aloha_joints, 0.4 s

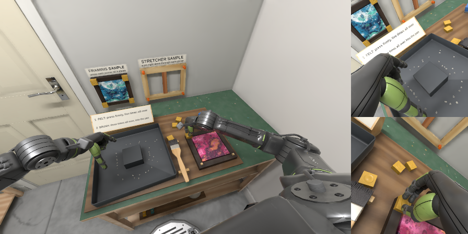R joints 34 53 -49 111 30 -69 57, 493 -256 864, 1 4 -100, 99 -11 0, 8, tips 15 35 124, 23 58 126, 6 58 125, -10 40 66, -22 40 59. L joints 68 57 -78 121 59 -54 55, 446 119 961, -10 -28 -95, -94 33 0, 71, tips 16 12 123, 15 -106 124, 6 -44 74, -10 -40 67, -21 -39 60. Torso joints 457. Base. Camera 99 -29 1429, 66 -25 -71, -35 -94 0
[1.182, 0.986, -1.361, 2.105, 1.027, -0.935, 0.960, 0.74, 0.016, 0.012, 0.123, 0.015, -0.106, 0.124, 0.006, -0.044, 0.074, -0.010, -0.040, 0.067, -0.021, -0.039, 0.060, 0.587, 0.917, -0.847, 1.929, 0.519, -1.204, 0.991, 0.09, 0.015, 0.035, 0.124, 0.023, 0.058, 0.126, 0.006, 0.058, 0.125, -0.010, 0.040, 0.066, -0.022, 0.040, 0.059, 0.457, 0.000, 0.000, 0.000]

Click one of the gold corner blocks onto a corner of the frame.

[1.184, 0.979, -1.362, 2.094, 1.032, -0.935, 0.954, 0.74, 0.015, 0.012, 0.123, 0.015, -0.106, 0.124, 0.006, -0.044, 0.074, -0.010, -0.040, 0.066, -0.021, -0.039, 0.060, 0.556, 0.895, -0.862, 1.878, 0.483, -1.153, 0.991, 0.09, 0.015, 0.035, 0.125, 0.024, 0.058, 0.126, 0.006, 0.059, 0.125, -0.010, 0.040, 0.066, -0.021, 0.039, 0.060, 0.457, 0.000, 0.000, 0.000]
